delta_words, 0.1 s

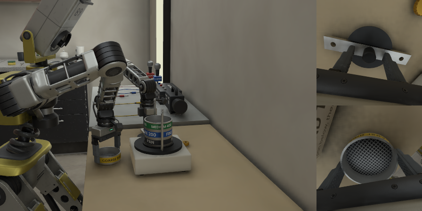R -195 494 1123, 0 100 0, -57 0 -82, 101. L -46 483 1362, 0 100 0, 33 0 -94, 60. Base. Camera 1298, 0 26 97, 100 0 0

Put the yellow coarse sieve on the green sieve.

R up 5 tipaway 0 close 10 L right 0 B500500500
